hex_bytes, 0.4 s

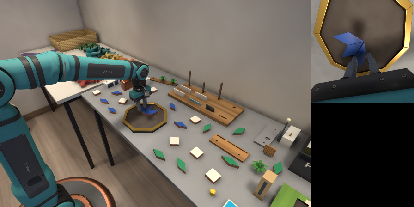R -101 600 783, 0 100 0, -76 0 -65, 28. Base. Camera 637, -3 59 81, 100 5 0

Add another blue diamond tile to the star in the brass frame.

80580380A800800800C7A800800800
